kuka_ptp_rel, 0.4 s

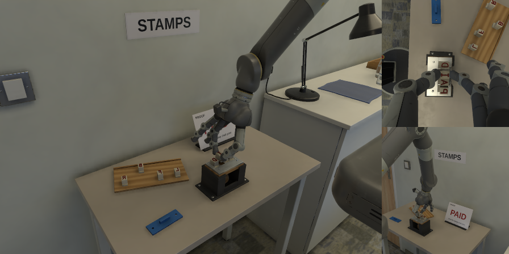R joints 29 39 34 121 -5 28 -11, 519 103 131, 3 36 -93, 100 0 3, 17, tips 0 -22 176, 30 99 175, 0 18 178, -30 94 176. Torso joints 841. Base. Camera 0 613 599, 71 -53 -47, -59 -81 2

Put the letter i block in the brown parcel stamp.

PTP_REL {A1 -1.08, A2 0.73, A3 -1.00, A4 -0.20, A5 -0.25, A6 -0.92, A7 0.63}
GRIP(3.0)
